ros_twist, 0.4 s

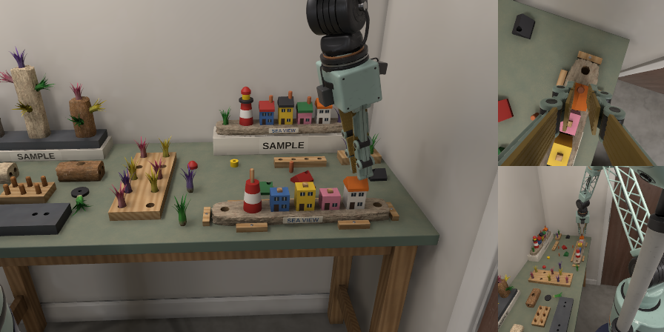R 812 -235 132, 21 -16 -96, -60 -80 0, 22. Base. Camera 55 -567 544, 67 58 -46, 66 -76 -1

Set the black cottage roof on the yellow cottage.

twist: {linear: {x: 0.000, y: 0.000, z: 0.022}, angular: {x: 0.00, y: 0.00, z: 0.00}}
gripper: {position: 0.056}
cmd_vel: {linear: {x: 0.000, y: 0.000}, angular: {z: 0.000}}
